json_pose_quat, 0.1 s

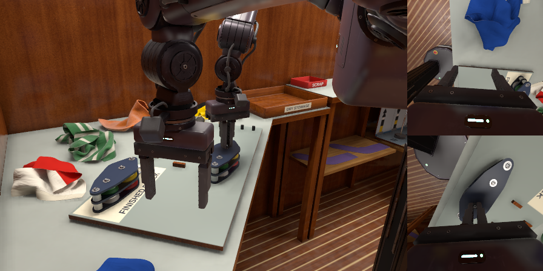R 387 -33 83, 0 0 -100, 78 62 0, 7. L 386 347 147, 0 0 -100, 100 1 0, 79. Base. Camera 223 736 416, 27 -89 -37, -96 -29 0
{"right": {"position": [0.387, -0.033, 0.083], "rotation": [0.001, -0.436, -0.900, 0.001], "gripper": 0.007}, "left": {"position": [0.386, 0.347, 0.147], "rotation": [0.002, 0.704, 0.710, 0.000], "gripper": 0.079}, "base": [0.000, 0.000, 0.000]}

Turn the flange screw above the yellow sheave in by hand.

{"right": {"rotation": [0.001, -0.646, -0.763, 0.001], "gripper": 0.000}, "left": {"position": [0.385, 0.347, 0.147]}}
